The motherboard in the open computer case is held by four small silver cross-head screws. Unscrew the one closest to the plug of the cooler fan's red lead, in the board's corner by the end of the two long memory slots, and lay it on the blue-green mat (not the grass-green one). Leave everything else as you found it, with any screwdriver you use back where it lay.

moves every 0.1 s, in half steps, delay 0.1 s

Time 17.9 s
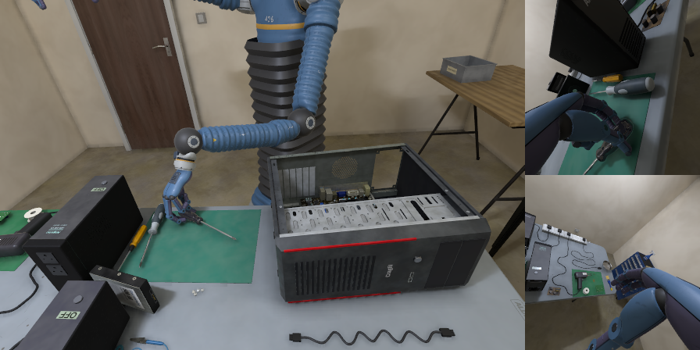C534 R359493490499600500424500435116t515473639i523611642m506611642r489611637e367471626 L424645424516598493560497580030t515482645i524437642m506437642r491466563e528614518

Lt501482501m500511496
Lt501481500i499510496m499511495r500500499
Lt501480500m499512495
Lt501479499i498511496r500500499
L500494503t502477499m500513494
L500488503
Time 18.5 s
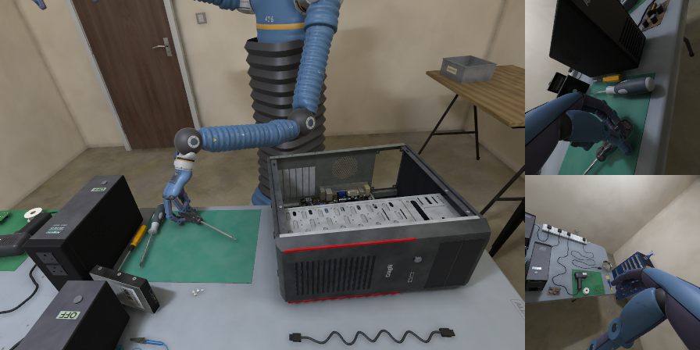C534 R359493490499600500424500435116t515473639i523611642m506611642r489611637e367471626 L424645424516598493560497580029t514481645i523437642m506437642r491466561e528614518

L501472501t502475500i498513496m500514494r500499499
L501454501
L500444503t501474499i498514495m499515493r500499498
L500446503t501473498i498515494m499516492
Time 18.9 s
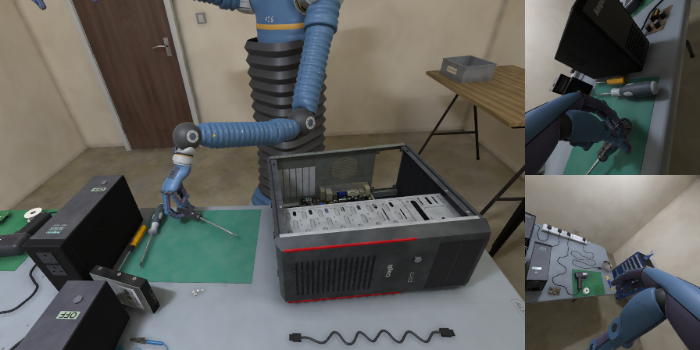C534 R359493489499600500424500435116t515473639i523611642m506611642r489611637e368471626 L424638424515599492560497580028t515480646i523436642m507436642r491465560e527613517

L501466501
L501484501t502471498i498516494m499517492
hold
Lt502468498i498517494m499518492r499499499
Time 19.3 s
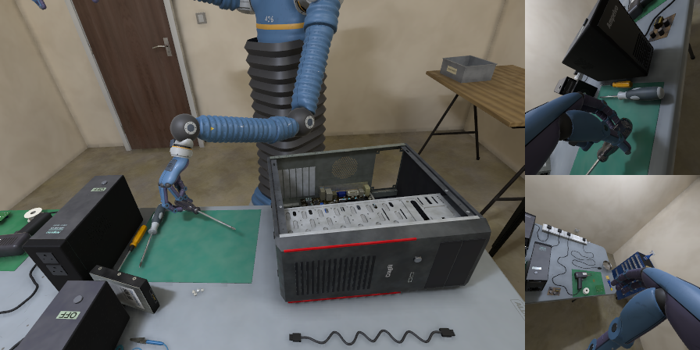C534 R359493489499600500424500435116t515473639i523611642m506611642r489611637e367471626 L424634424516598493560497580028t514480645i523436642m506437642r491465559e527612516

L501492501
L506476497500500503500
L513454493498500507500
L523428487500498511500
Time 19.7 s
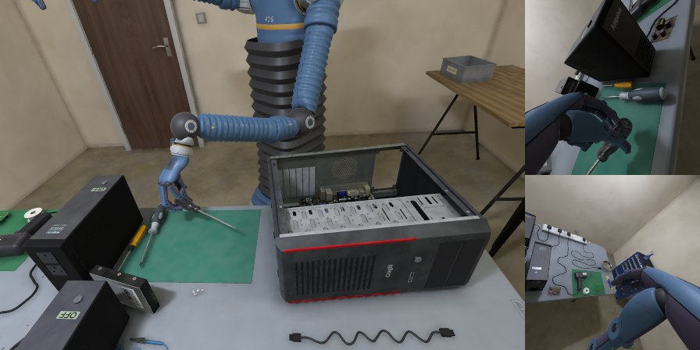C534 R359493489500600500424500435116t515473639i523611642m506611642r489611637e367471626 L425630423513599492560498580027t514479646i523436642m506436642r490464558e528612515

L532408484500498514500
L536398480497498517500t502470497m500519491
L535400481497498517500
L537402481497498517500
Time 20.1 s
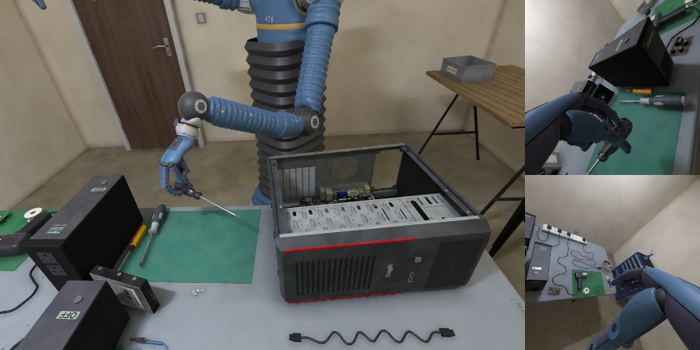C534 R359493489499600500424500435116t515473639i523611642m506611642r489611637e367471626 L431611419502600491558506581027t514479646i524437642m506437642r490464558e531611512

L542402480497496517500
L547406480498496518500
L550408480498496518500
L556410478497496520500
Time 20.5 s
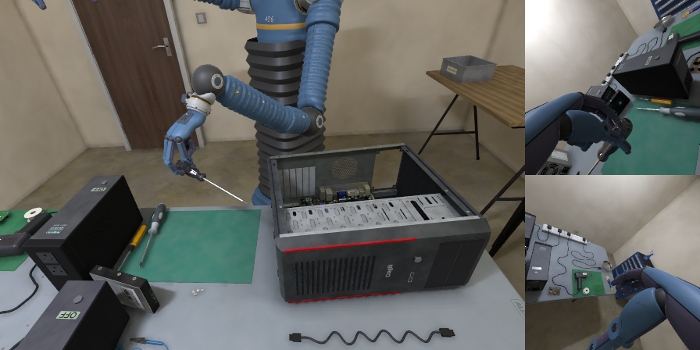C534 R359493489500600500424500435116t515473639i523611642m506611642r489611637e367471626 L440591414488599489554516582027t514479646i524437642m507437642r490464558e535610509

L562412478497494520500
L566418479496494523500
L570424478496494523500
L576430478496492523500
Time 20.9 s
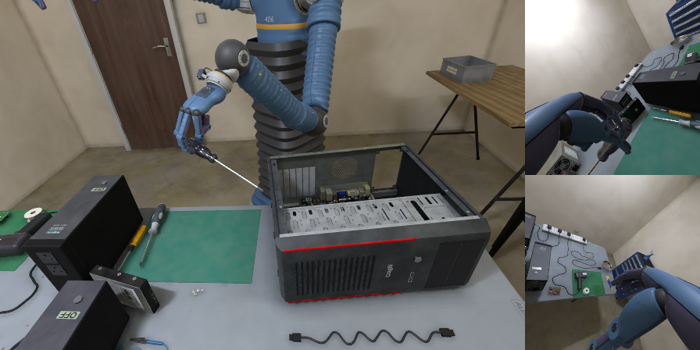C534 R359493489499600500424500435116t515473639i523611642m506611642r489611637e367471626 L453574408473595486548526584027t514479646i524437642m507437642r490464558e540609506

L580432480495490524500
L583438480495490524500
L587442479495490524500
L590448479494488525500
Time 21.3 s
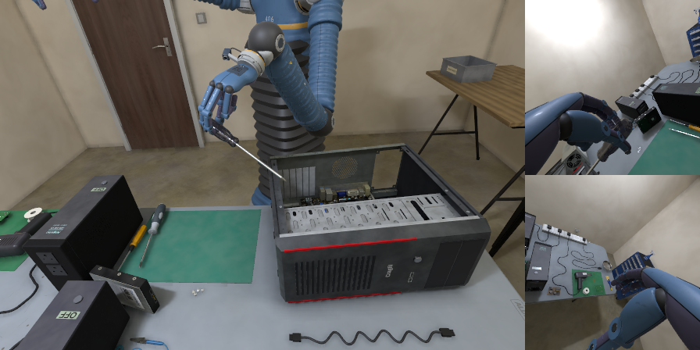C534 R359493489499600500424500435116t515473639i523611642m506611642r489611637e367471626 L470561403458588480536536586028t514479646i524437642m507437642r490464558e546610507

L593452482492486527500
L594456483492486527500
L595462482493484528500
L597466483493482528500
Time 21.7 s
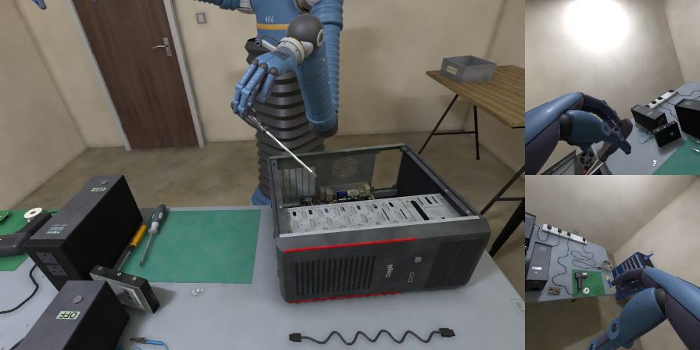C534 R359493489499600500424500435116t515473639i523611642m506611642r489611637e367471626 L490552398443577471518547587028t514479646i524437642m507437642r490464558e550614510

L595470485492480527500e498518527
L595472485491480528500e491518528
L594474486491478528500
L592478487492478527500
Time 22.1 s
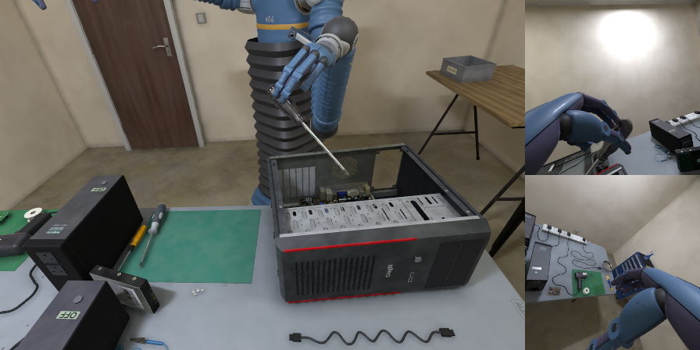C534 R359493489500600500424500435116t515473639i523611642m506611642r489611637e367471626 L510546393434562457495553585028t514479646i524437642m507437642r490464558e550618516

L588480489492476527500
L585484489494476525500
L584484490494474525500
L580486491495474524500e473506518
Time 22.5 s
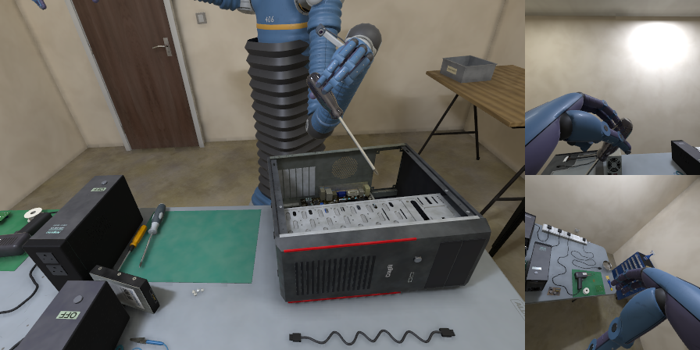C534 R359493489499600500424500435116t515473639i523611642m506611642r489611637e367471626 L529542389432546443470554579028t514479646i524437642m507437642r490464558e545620521

L577486491495474524500e495508515
L575486492495472524500e504506513
L574486494498472524500e502506511
L570486492499472523500e473498503
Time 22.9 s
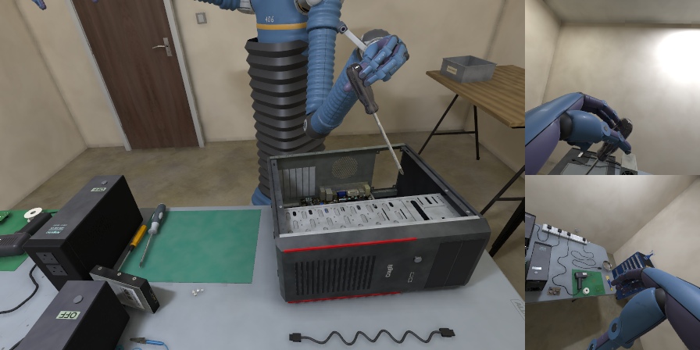C534 R359493489499600500424500435116t515473639i523611642m506611642r489611637e367471626 L545539386437532429446548569028t514479646i524437642m507437642r490464558e546621524

L567486492499472523500e441488495
L560488493502472523500
L555488495505472523500
L553488495506472524500
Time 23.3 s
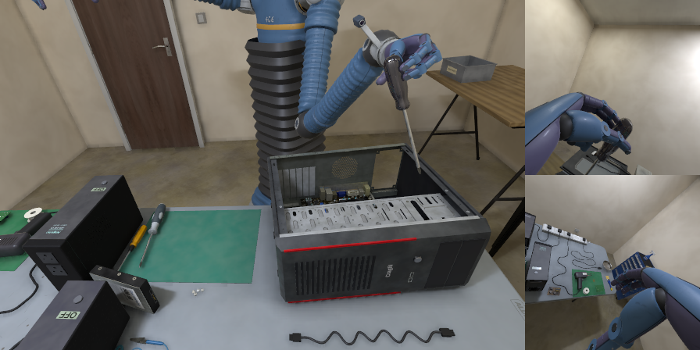C534 R359493489500600500424500435116t515473639i523611642m506611642r489611637e367472626 L559537384448524418426536557028t514479646i524437642m507437642r490464558e532617522

L551492496509474524500
L544496497511474523500t503468497
L537500498512474524500
L524504499513476523500
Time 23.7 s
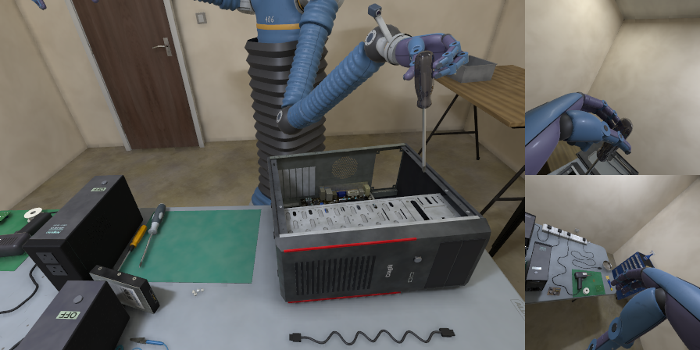C534 R359493489499600500424500435116t515473639i523611642m506611642r489611637e367471626 L570537382460521411412517543028t514479646i524437642m507437642r490464558e513607516

L514512500515478522500
L506520503511484514500
L501526504507492507500
L500518503503498503500t503469498
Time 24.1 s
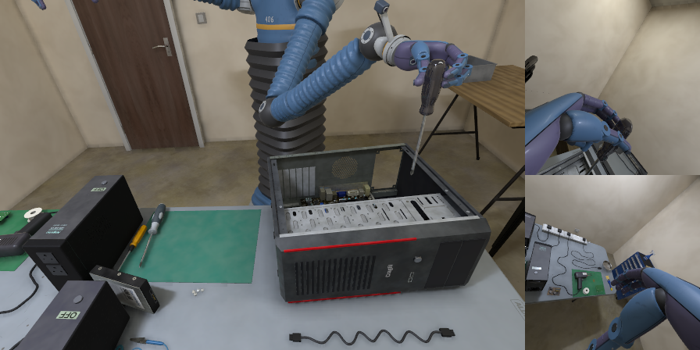C534 R359493489500600500424500435116t515473639i523611642m506611642r489611637e367471626 L572542382468524408406504534028t515479646i524437642m507437642r490464558e500599515

hold
hold
hold
hold
hold
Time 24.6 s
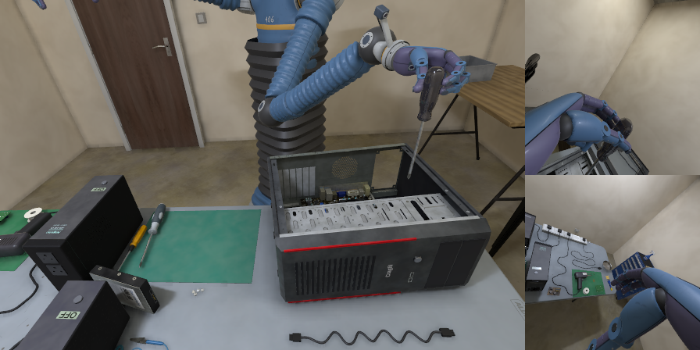C534 R359493489499600500424500435116t515473639i523611642m506611642r489611637e367471626 L572544382468524409406504534027t515479646i524437642m507437642r490464558e500599516

L501494504
L503494506
hold
hold
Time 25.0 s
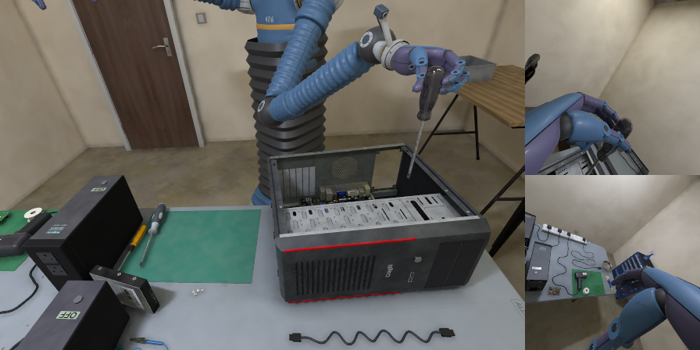C534 R359493489499600500424500435116t515473639i523611642m506611642r489611637e367471626 L572543382468524409406504534027t515479646i524437642m507437642r490464558e500599516

hold
L500504506500494500500t502473498i498516495m499518491
L497514508499486501500t502475498i498515495m499517491
L494526511499478501500t502477498i498514495m499517492e461496534
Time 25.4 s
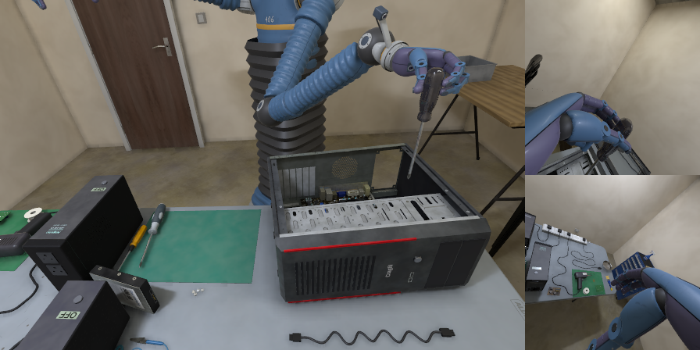C534 R359493489499600500424500435116t515473639i523611642m506611642r489611637e367471626 L573545382472524407405503530027t515479646i524437643m506437642r490464558e496598518

L493536513499474501500t502478498i498513495m499516492e458498543
L494540511497472500500t502478499i498512496m499515493e427466536
L494542511497470500500t502479500i499511496m500514494
L493542510499470501500t501481500i499510496m500512494
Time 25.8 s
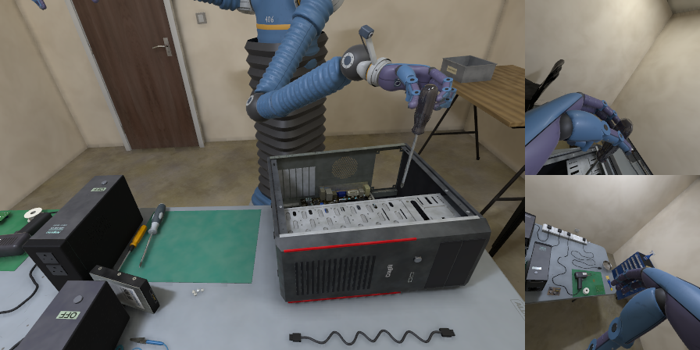C534 R359493489499600500424500435116t515473639i523611642m506611642r489611637e367471626 L572554384491522403401503510029t515481645i523437642m506437642r490464558e483592525

L493540510500470500500t501483500i499509497
L496534507500472500500t501484500
L497526506500474500500m500512495
L498518504500478500500t501483500
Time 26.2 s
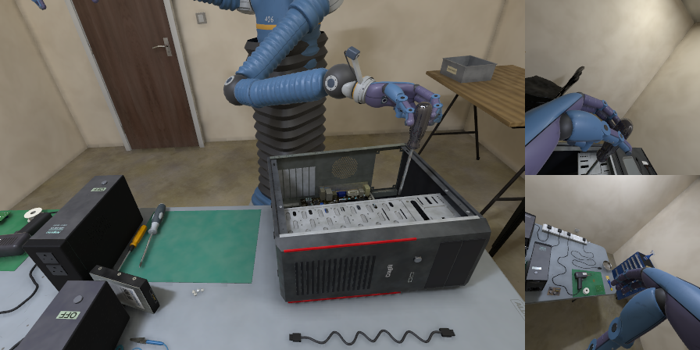C534 R359493489499600500424500435116t515473639i523611642m506611642r489611637e368471626 L573563385511522403401503490029t515481645i524437642m506437642r490464558e464571525

L503510503500484500500
L503506503500488500500
L498506504
L504504502500494500500
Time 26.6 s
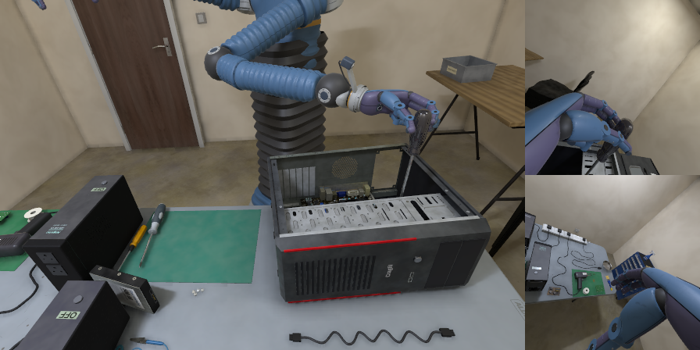C534 R359493489499600500424500435116t515473639i523611642m506611642r489611637e368471626 L572565385519521404402503481029t515481645i524437642m507437642r490464558e455546519

L517504503500490500500e500296424
L504502504501490501500e518266414
Re502506493 L486510505501490501500e538282423
R501500504 L483520502501484501500e557336430
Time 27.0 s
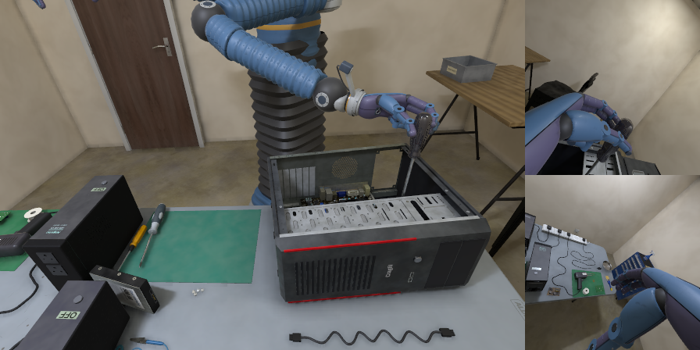C534 R359494490500600500424500435116t515473639i523611642m506611642r489612637e368472625 L572569385525522406403504475029t515481645i524437642m507437642r490464558e458506505

L489514500501476501500e563378435
L497532503501470501500e563426441
L499534501501470501500e558456448
L497532500501472501500e554478452
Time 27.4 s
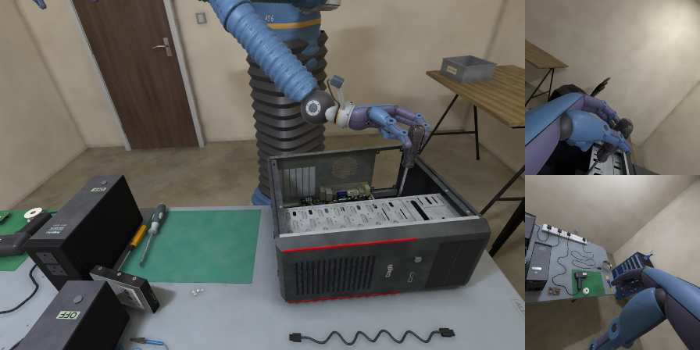C534 R359494489499600500424500435116t515473639i523611642m506611642r489612637e367471626 L572575385543522413410503456029t515481645i524437642m507437642r490464558e470487493

L496522498500474500500e547488459
L497516500500478500500
L499512501500486500500
hold
